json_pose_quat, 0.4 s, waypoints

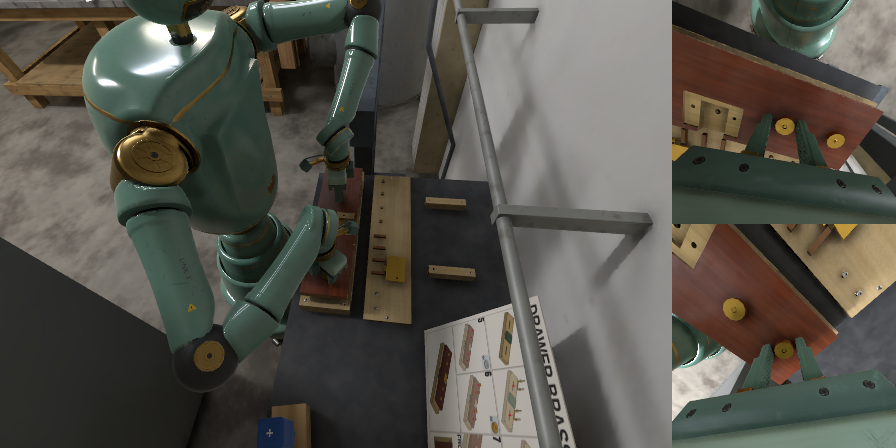R 335 -226 91, 0 0 -100, 83 -56 0, 33. L 332 42 92, 0 0 -100, -13 99 0, 34. Base. Camera 451 -567 811, -13 56 -82, 99 14 -6
{"right": {"position": [0.335, -0.226, 0.091], "rotation": [0.001, 0.882, 0.471, -0.001], "gripper": 0.033}, "left": {"position": [0.332, 0.042, 0.092], "rotation": [0.002, 0.063, -0.998, -0.001], "gripper": 0.034}, "base": [0.000, 0.000, 0.000]}

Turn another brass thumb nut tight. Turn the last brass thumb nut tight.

{"right": {"position": [0.335, -0.227, 0.091], "rotation": [0.000, 0.862, 0.507, -0.001], "gripper": 0.014}, "left": {"position": [0.331, 0.042, 0.092], "rotation": [0.002, 0.095, -0.995, -0.001], "gripper": 0.014}}
